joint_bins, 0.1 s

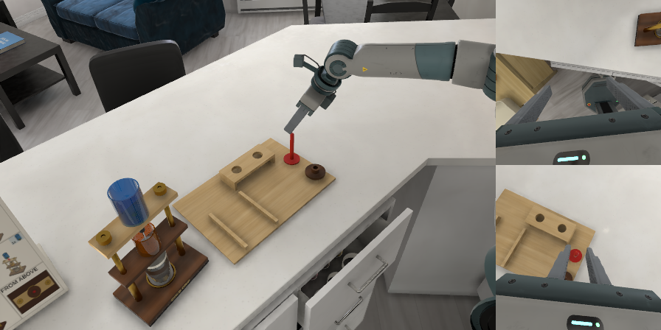R joints 114 81 -121 91 -90 54 7, 621 -634 148, 47 2 -88, 5 -100 0, 36. L joints 109 46 -96 103 105 -94 57, 590 258 276, 0 0 -100, 0 -100 0, 128. Torso joints 799. Base. Camera 230 130 829, 43 -58 -70, -84 -54 -7

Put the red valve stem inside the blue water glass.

128 128 128 128 128 128 129 72 128 128 128 128 128 128 128 255 128 128 128 128
